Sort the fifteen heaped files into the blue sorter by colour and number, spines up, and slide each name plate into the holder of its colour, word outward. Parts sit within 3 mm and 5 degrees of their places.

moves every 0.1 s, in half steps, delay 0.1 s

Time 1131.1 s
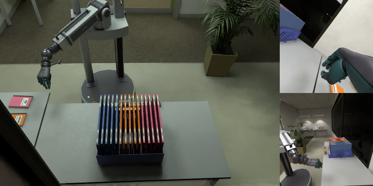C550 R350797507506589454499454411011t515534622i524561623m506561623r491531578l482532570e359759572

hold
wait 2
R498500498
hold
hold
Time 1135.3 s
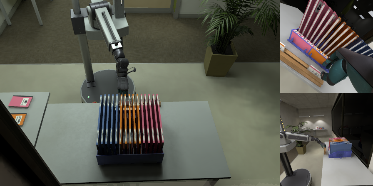C550 R483817507500600491506491401017t515531622i524563623m506564623r491531578l482532570e468761560

R499554472
R500544476
R499516490
hold
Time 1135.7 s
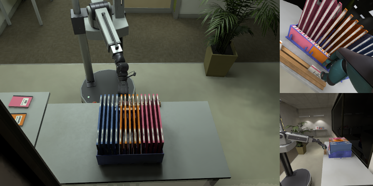C550 R483824503500600491506491401017t515531622i524563623m506564623r491531578l482532570e468768556

hold
hold
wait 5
R496514498t500504500i500495499m500497500
R494530497t500506500i500494499m500495500
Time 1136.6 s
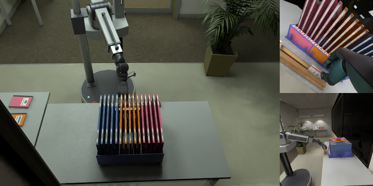C550 R483824503500600491506491401017t515532622i524563623m506564623r491531578l482532570e468768556

R494540497
R494536499t500504500m500495500
R496522500t500504500i500496499m500495500
Rt500504500i500496499m500495500
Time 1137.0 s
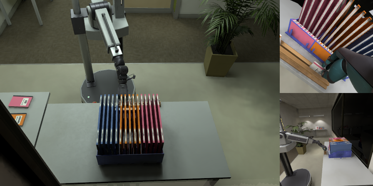C550 R482832503500600491506491401005t515538622i524557622m506558623r491531578l482532570e467774556

Rt500504500i500496499m500495500
Rt500502499i500499500m500499499
Rt501507497i499498499m500498498r500499498l501500499
Rt501512495i499496499m500496497r500499496l501499496
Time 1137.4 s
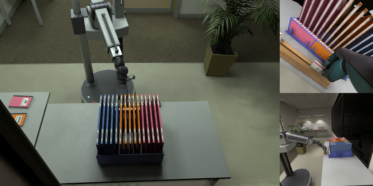C550 R482832504500600491506491401002t515538622i524555621m506555623r491531578l482532570e467774556

Rt501512495i499495498m500495497l502499496
Rr500499496l502499496
R498496498i499494498m499494497r500499496l502500496
R500478498m499494498r500499496l501499496
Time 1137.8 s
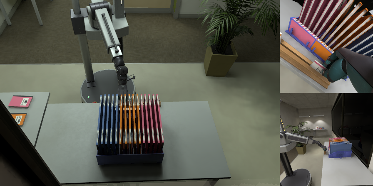C550 R482832504500600491506491401000t515540621i524555621m507555622r492530575l483531565e467774556

R506456497498500500500r500499496l501499496
R533438493492500499500r500499496l500499496
R563434488484502499500
R596458485474502498500r500499496
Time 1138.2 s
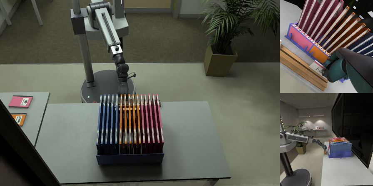C550 R486822502500599487505487401000t515540622i524555621m506555623r492529570l484530560e473766557

R620486481468502499500r500499496l500501498
R632500480464502499500
R630506480464502497500r500500496
R600518479472500495500
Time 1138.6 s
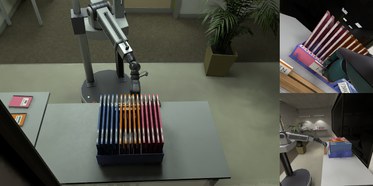C550 R511818498500594465503465406000t515540622i524555621m506555623r492528567l483531557e495773560

R566530478482500496500
R530524485
R509508493496500500500
hold
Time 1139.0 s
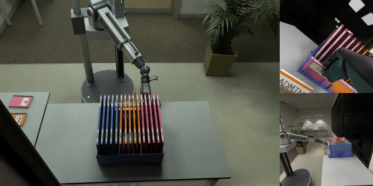C550 R523822494501589455502455411000t515540622i524555621m506555623r492528566l483531557e504780558

hold
hold
R493498489
R490496477
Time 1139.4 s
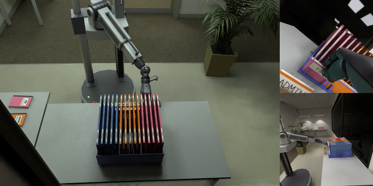C550 R523822493501589454503454411000t515540622i524555621m506555623r492528565l483531557e503780558

R493498471
R496502474
R497502484
hold
